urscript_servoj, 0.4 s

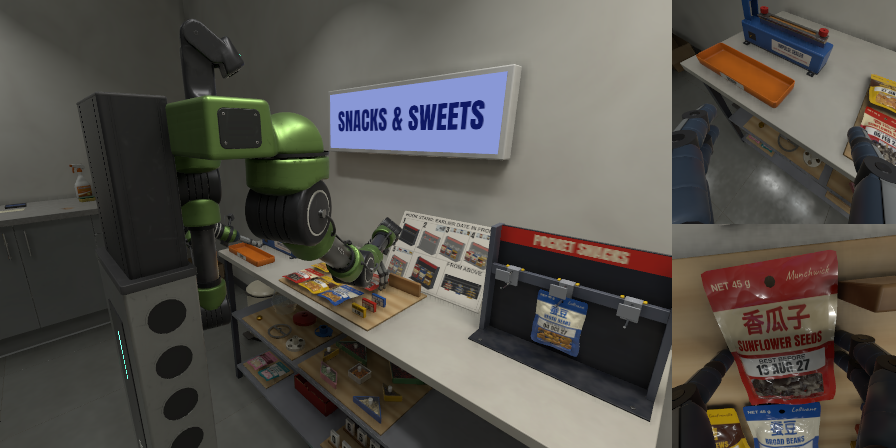R joints -22 48 51 37 -85 115, 670 89 24, -6 -1 -100, -1 -100 1, 99, tips 0 -60 146, 12 56 146, -12 57 147. L joints 75 -9 142 71 -108 64, 340 500 160, 71 41 -58, 50 -87 0, 126, tips 0 75 145, 12 -74 147, -12 -74 147. Torso joints 517. Base. Camera -251 -698 591, 66 71 -26, 73 -68 -1
servoj([-0.3812, 0.8295, 0.8949, 0.6498, -1.4866, 2.0074]) # right
rq_move(54) # right
set_thumb([0.000, -0.060, 0.146]) # right
set_index([0.012, 0.056, 0.146]) # right
set_middle([-0.012, 0.057, 0.147]) # right
servoj([1.3172, -0.1518, 2.4761, 1.2404, -1.8899, 1.1176]) # left
rq_move(0) # left
set_thumb([0.000, 0.075, 0.145]) # left
set_index([0.012, -0.074, 0.147]) # left
set_middle([-0.012, -0.074, 0.147]) # left
set_torso([0.517])
set_base([0.000, 0.000, 0.0000])

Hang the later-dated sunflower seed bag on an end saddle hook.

servoj([-0.3695, 0.8163, 1.1018, 0.6506, -1.6287, 2.1004]) # right
rq_move(86) # right
set_thumb([0.000, -0.057, 0.146]) # right
set_index([0.012, 0.050, 0.147]) # right
servoj([1.3180, -0.1521, 2.4770, 1.2411, -1.8904, 1.1179]) # left
set_base([0.000, 0.000, -0.0004])
